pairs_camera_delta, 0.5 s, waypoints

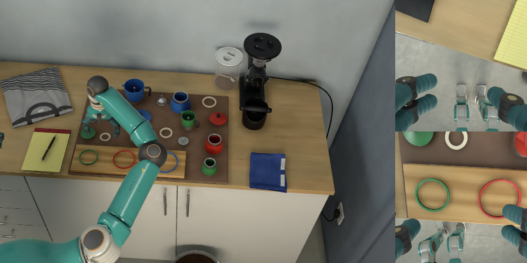R -354 2 1754, -9 65 75, 99 1 11, 82, tips 0 -50 146, 12 49 147, -12 49 147. L -743 53 1681, -4 63 78, 98 -13 16, 50, tips 0 35 145, 12 -32 146, -12 -32 146. Base. Camera 1551, 4 -62 -78

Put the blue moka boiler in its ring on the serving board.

R: position x=-16 y=-9 z=-2 rotation rx=+3.0 ry=-3.5 rz=-8.8 grip=+1 thumb thumb_x=+0 thumb_y=+0 thumb_z=+0 index index_x=+0 index_y=+0 index_z=+0 middle middle_x=+0 middle_y=+0 middle_z=+0 | L: position x=-6 y=-1 z=+4 rotation rx=+0.2 ry=+0.0 rz=+0.1 grip=+3 thumb thumb_x=+0 thumb_y=+0 thumb_z=+0 index index_x=+0 index_y=-2 index_z=+0 middle middle_x=+0 middle_y=-2 middle_z=+0 | base forward=+0 left=+0 turn_left=+0.0
